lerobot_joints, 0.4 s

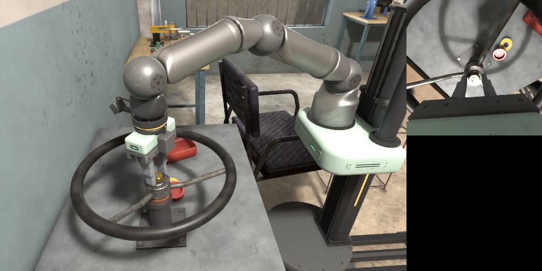R joints -18 60 38 45 -32 83 -105, 633 367 182, 0 0 -100, -51 -86 0, 33. Torso joints 485. Base. Camera 566 852 589, -6 -84 -54, -100 8 0
{"j1.pos": -18.4, "j2.pos": 60.1, "j3.pos": 37.7, "j4.pos": 44.6, "j5.pos": -32.3, "j6.pos": 82.8, "j7.pos": -105.3, "grip.pos": 30, "t1.pos": 485.2, "forward.pos": 0.0, "left.pos": 0.0, "turn_left.pos": 0.0}

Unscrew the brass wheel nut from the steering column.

{"j1.pos": -20.9, "j2.pos": 58.4, "j3.pos": 29.4, "j4.pos": 44.9, "j5.pos": -25.0, "j6.pos": 81.3, "j7.pos": -58.7, "grip.pos": 30, "t1.pos": 485.2, "forward.pos": -0.2, "left.pos": 0.0, "turn_left.pos": 0.0}
